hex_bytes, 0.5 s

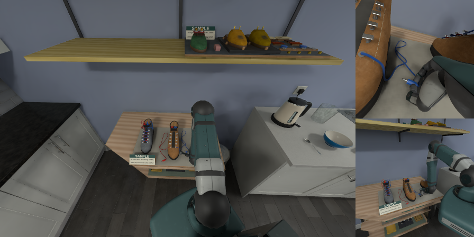R 78 892 538, -35 91 22, 48 -2 88, 0, tips 18 36 106, 19 57 107, 7 44 69. Base. Head -25 44. Camera 900, 0 69 73, 100 0 0

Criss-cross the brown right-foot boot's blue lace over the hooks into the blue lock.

800800800800800800E8D7E772484E7DD8D78467FE7F3837800800800800800
